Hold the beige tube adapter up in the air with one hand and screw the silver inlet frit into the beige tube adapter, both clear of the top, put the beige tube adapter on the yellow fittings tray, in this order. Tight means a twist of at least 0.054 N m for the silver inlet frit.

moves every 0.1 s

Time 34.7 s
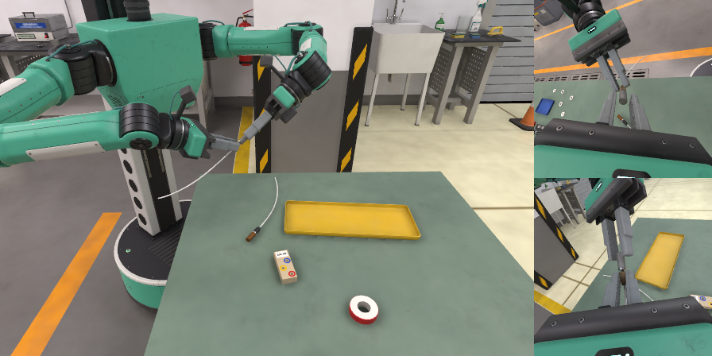C533 R480588423579542545550500413010e344571390 L486586426429559460487544589022e531552541

L499499502536469521500
L499499502536470521500e495480498
Re502496499 L500499502535471521500
L500498501524480514500
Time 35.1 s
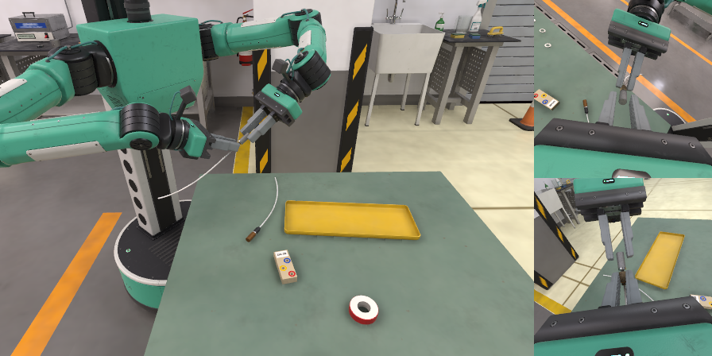C533 R480588423579542545550500413010e344570390 L486586426430559460441482579022e530543541

L500499501509492505500
hold
L500499502500501500487
R500499501
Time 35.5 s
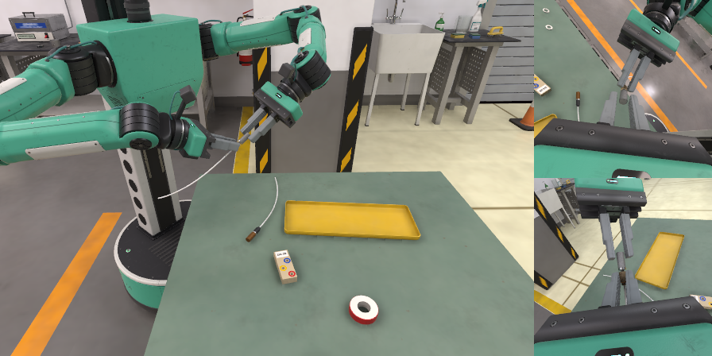C533 R480588423579542545550500413010e344570390 L486586426430559460437473572012e529541541

hold
hold
L499499502498501499497
L499499502487510493497
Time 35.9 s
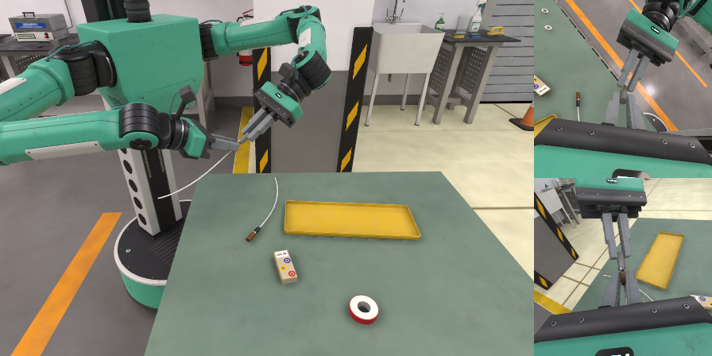C533 R480588423579542545550500413010e344570390 L486586426430559461437474573012e529542541

L499499502472523484497
L500499501465529479505
L500499502464531479500
L499499502463531479500
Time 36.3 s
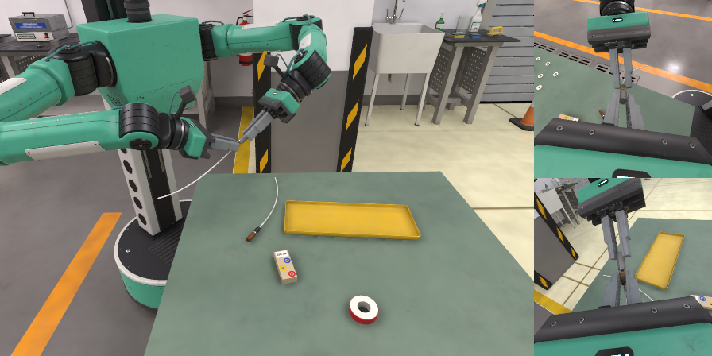C533 R480588423579542545550500413010e344570390 L486586426430559460466521592012e531550541

L499499502463531479500
L500499502464531479500
L499499502464531478500
L499500502463531478500
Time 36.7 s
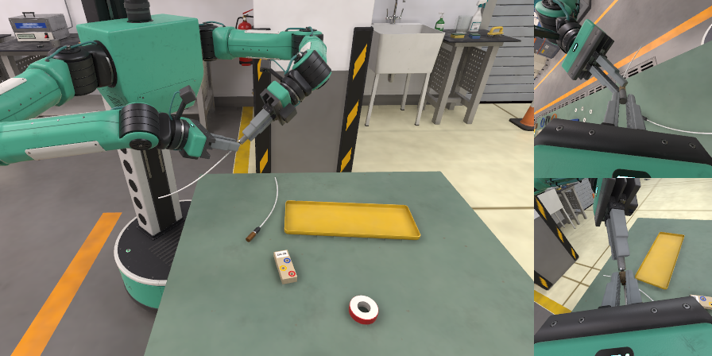C533 R480588423579542545550500413010e344570390 L486586426430559460529575560012e532558541

L499499502463531479500e500515497
L500500502463531479500
L500499502464531478500
L500500502464531478500
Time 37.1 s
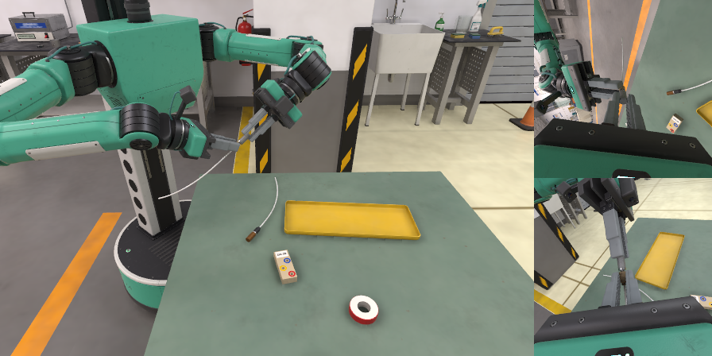C533 R480588423579542545550500413010e344570390 L486586426429558460564577500012e531565540

L499500502463531478500
L500500502463531478500
L500499502464531478500
L499499502463531478500
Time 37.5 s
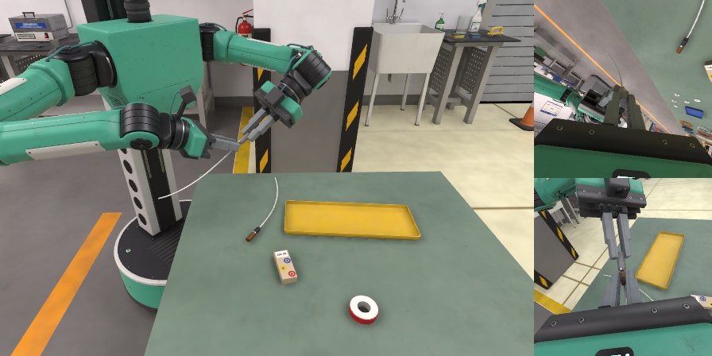C533 R480588423578543545550500413010e344570390 L486586426430559460566534433012e530572539

L499499502463531479500
L500499502464531479500
L500500502464531478500
L499499502463531478500
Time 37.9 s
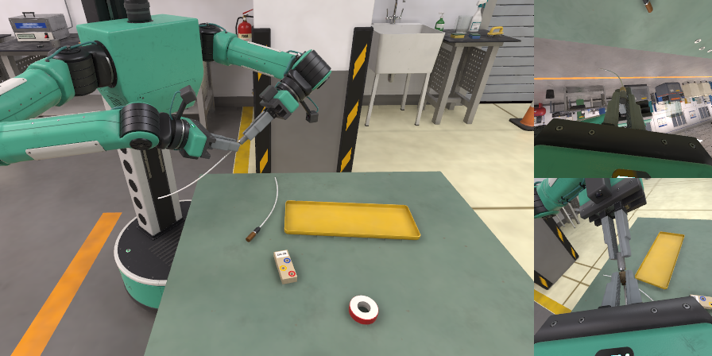C533 R480588423578543545550500413010e344570390 L486586426430559460527470408012e529578538

L499499502463531479500
L499499502464531479500e496507495
L499500502464532478500
L500500502464532478500
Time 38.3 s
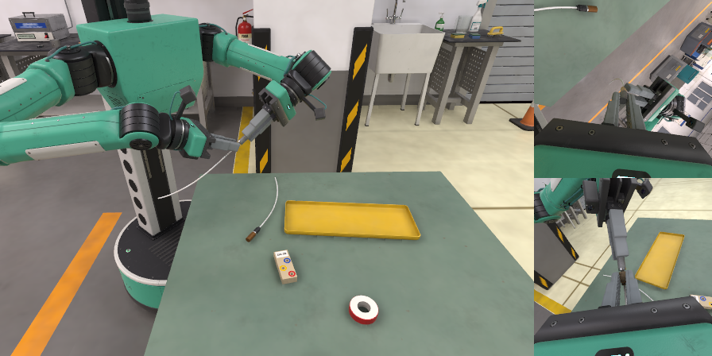C533 R480588423579542545550500413010e344570390 L486586426430559460465422448012e527583536

L500500502464530478500
L500500502476520485500
L499499502491508494500
hold
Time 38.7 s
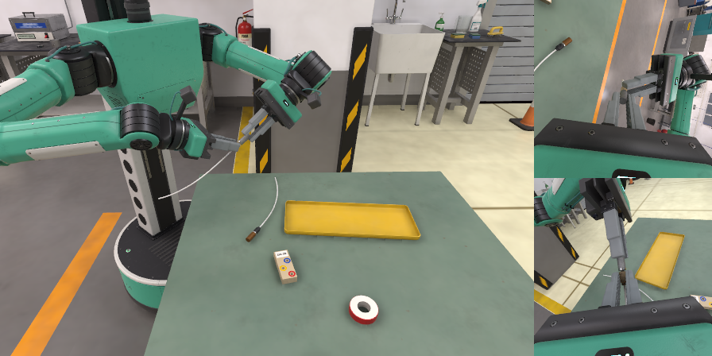C533 R480588423579542545550500413010e344570390 L486586426430558460439421492012e526586536

hold
L500500502501500500510
hold
hold
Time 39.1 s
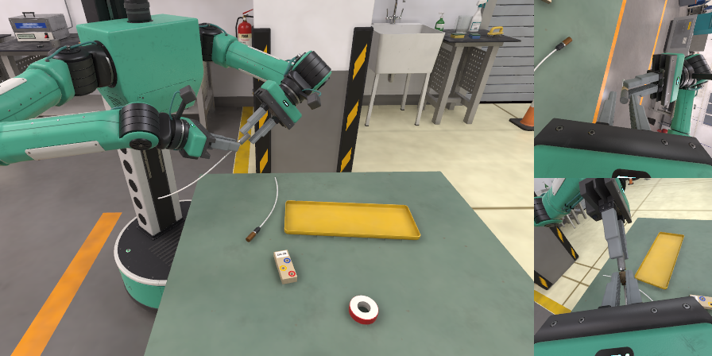C533 R480588423579542545550500413010e344570390 L486586426429559460439421492022e526586536

hold
L500498501501499500500
L500498501512489507500
L499498502527477516500
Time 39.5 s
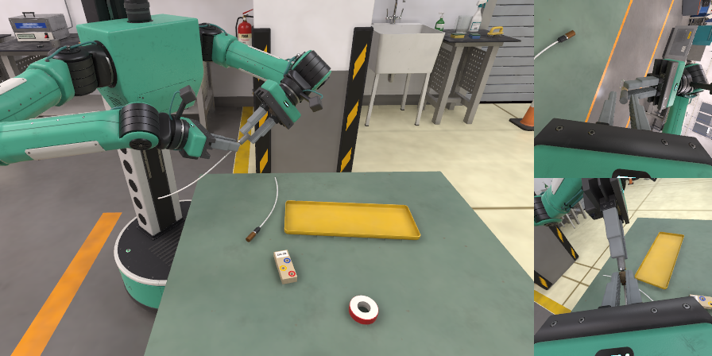C533 R480588423579542545550500413010e344570390 L486586426430559460447419473022e526585536

L500499502535471521500
L500499501537469522500
L500499501537469522500
L500499502536469521500
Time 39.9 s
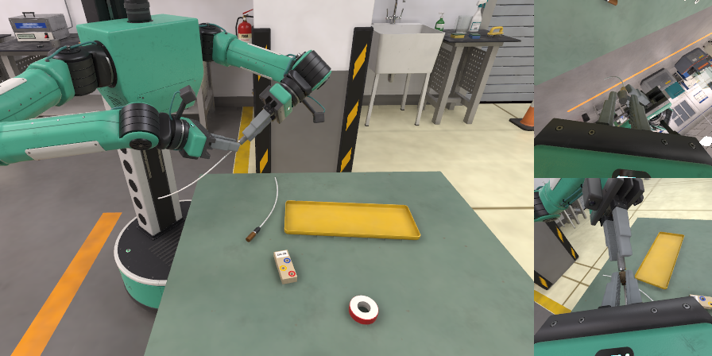C533 R480588423579542545550500413010e344570390 L486586426430559460498443418022e528581537

L500499502536469521500
L500498502536469522500
L500499502536469522500e504485502
L499500501537470522500
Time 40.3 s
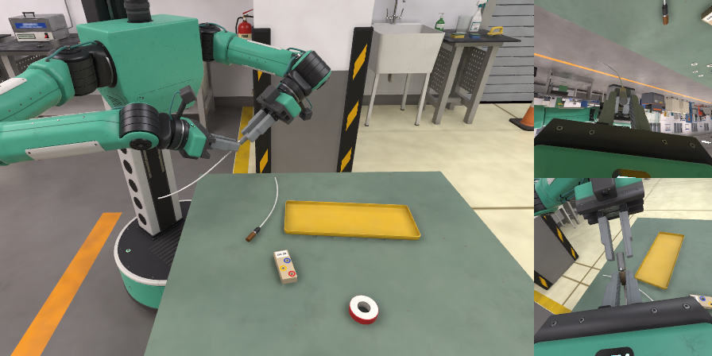C533 R480588423579542545550500413010e344570390 L486586426430559460550502414022e530575539

L500498502537470522500
L500499502536469521500
L500499502536469521500
L499499501536469522500
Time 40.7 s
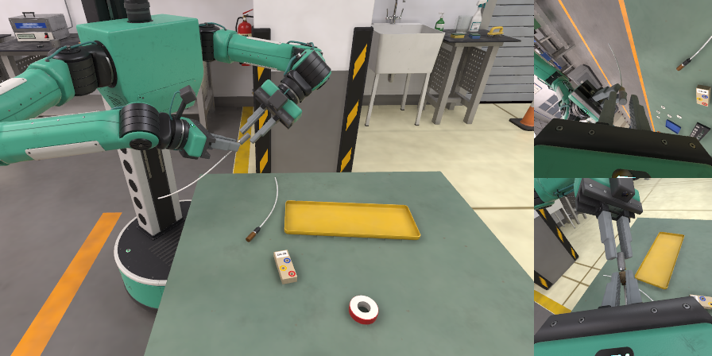C533 R480588423579542545550500413010e344570390 L486586426430559460571560463022e531569540

L500499501537469521500
L500499502537470521500
L500498502536470521500
L500498501536469521500
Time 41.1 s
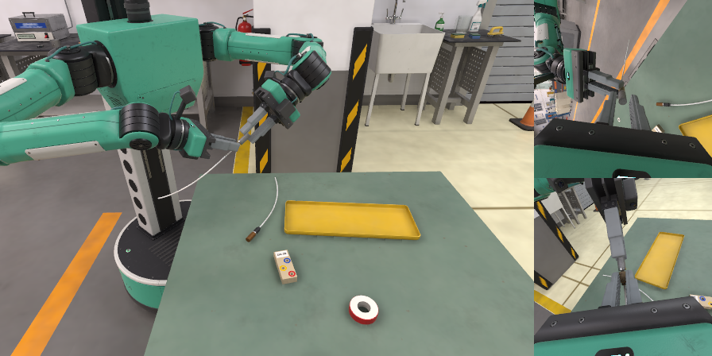C533 R480588423579542545550500413010e344570390 L486586426430559461553581527022e531563540

L500499501536469522500
L500499502537469522500
L500499502537469521500
L499499502537469521500e498480499
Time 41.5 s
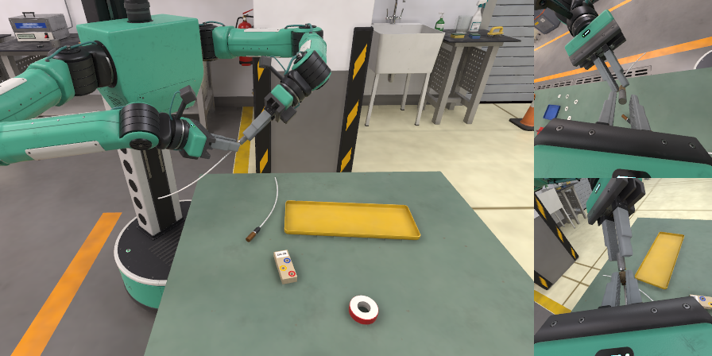C533 R480588423579542545550500413010e344570390 L486586426430559460501557582022e532555541

L499499502536470522500
L500498501536470522500
L500499501537469521500
L500499501536470521500
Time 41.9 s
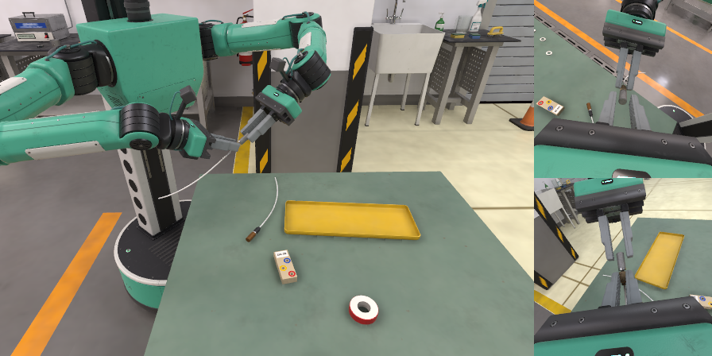C533 R480588423579542545550500413010e344570390 L486586426430559460444490583022e530546541

L500499502524480514500
hold
L499499502501499501500
L499499501500500500487
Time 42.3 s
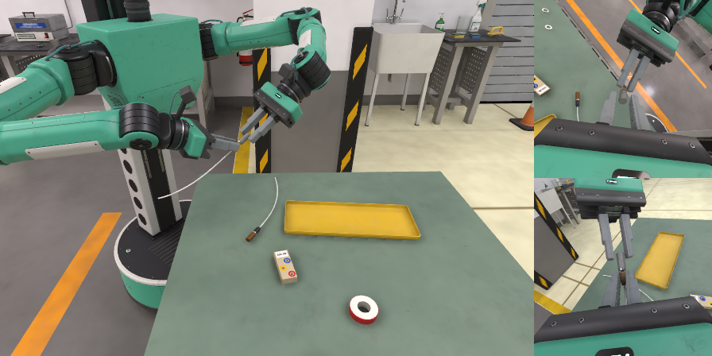C533 R480588423579542545550500413010e344570390 L486586426430559460436473572022e530543541

hold
hold
hold
L500499502498501499500
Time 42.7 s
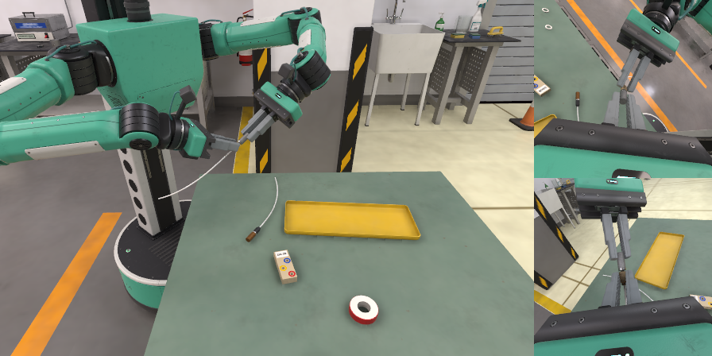C533 R480588423579542545550500413010e344570390 L486586426430559460437473573012e530543541

L500499502487511493500
L500499502472523484500
L500499502465529479500
L500499502463531478500
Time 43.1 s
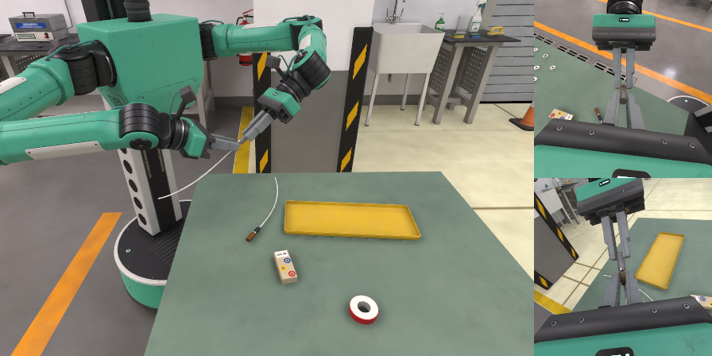C533 R480588423579542545550500413010e344570390 L486586426430559460466521592012e531549541

L499499502463531479500e501518497
L499499502463531479500
L499499502463531478500
L500499502463531478500
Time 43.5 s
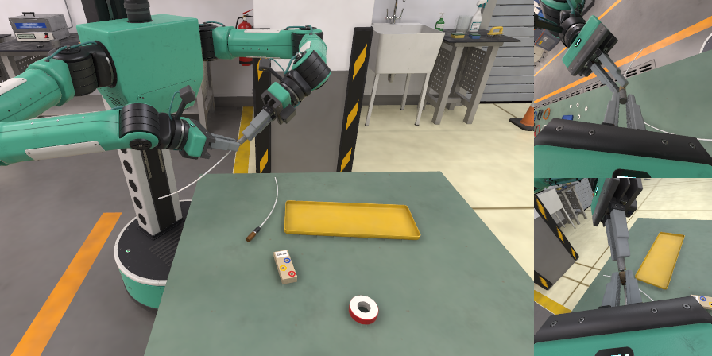C533 R480588423579542545550500413010e344570390 L486586426430559460522572566012e532556541

L500499502464531479500
L500500502464531479500
L499500502464531478500
L499499502464531478500
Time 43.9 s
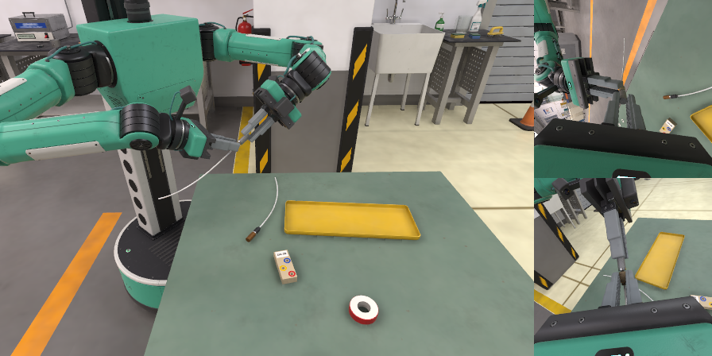C533 R480588423579542545550500413010e344570390 L486586426430559460564577500012e531565540

L499499502463531478500
L500500502463531479500
L500500502464531479500
L500499502464531478500
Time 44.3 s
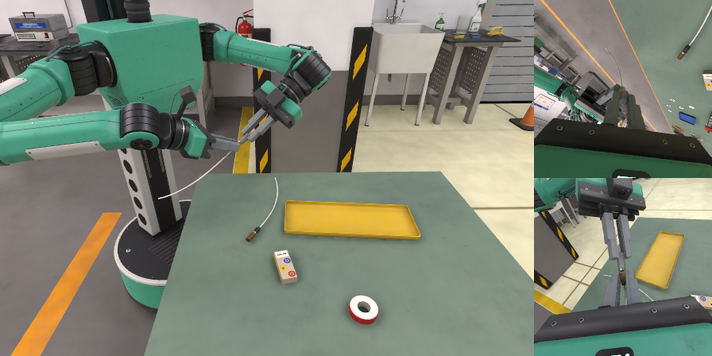C533 R480588423578543545550500413010e344570390 L486586426430559460566534433012e530572539

L499499502463531478500
L499499502463531479500e497510498
L500499502463531479500
L500499502463531478500
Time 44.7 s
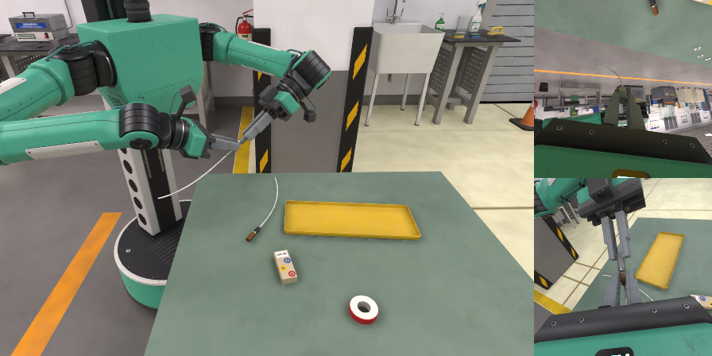C533 R480588423579543545550500413010e344570390 L486586426430559460527470409012e529577538

L500500502464531478500
L500500502464531479500
L499499502464531479500
L500499502464531478500
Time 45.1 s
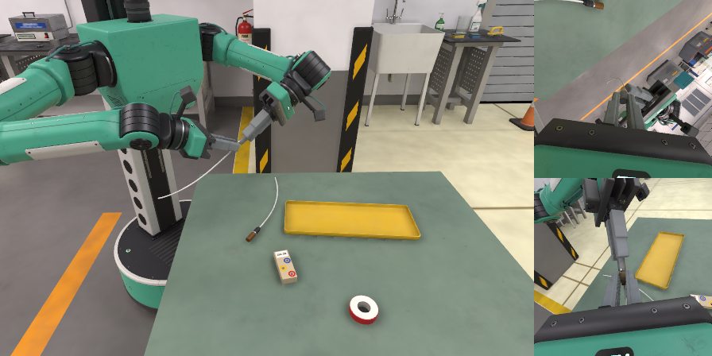C533 R480588423579542545550500413010e344570390 L486586426430559460471425441012e527582537

L500499502463531478500
L500500502464530479500
L500500502476521485500
hold
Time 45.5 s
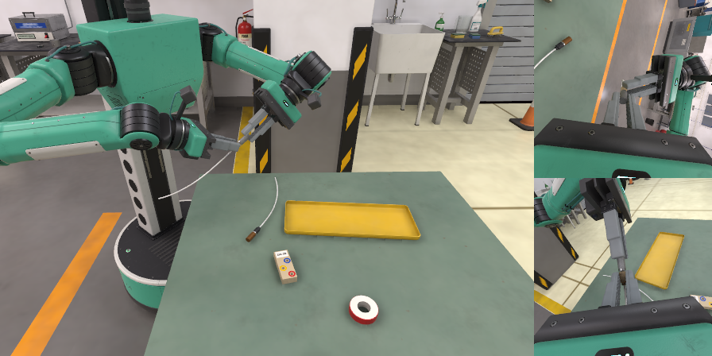C533 R480588423579542545550500413010e344570390 L486586426429558460439421492012e525586535

hold
hold
L500499502500500499510
hold
hold
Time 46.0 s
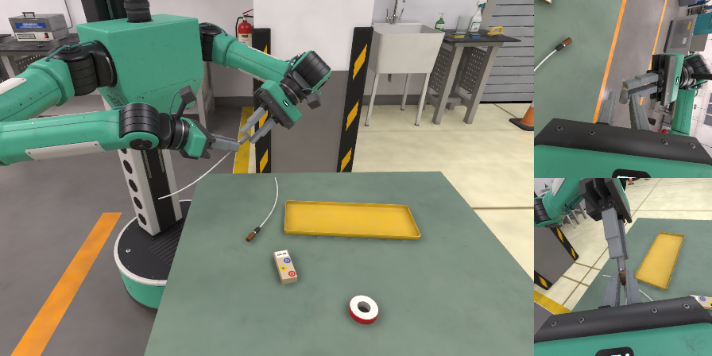C533 R480588423579542545550500413010e344570390 L486586426430559460439421492022e525586535

hold
L499499501506495504500
L499499501520483512500
L500499502532473519500
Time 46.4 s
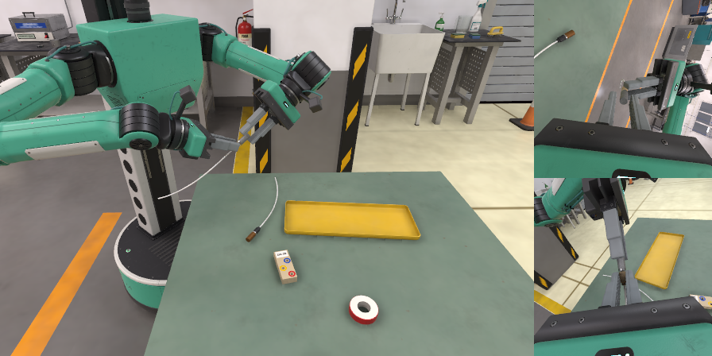C533 R480588423579542545550500413010e344570390 L486587426430559460447419474022e526585535

L500498502536470521500
L500498502537470521500
L500499501536469522500
L500499501536468522500e504489502
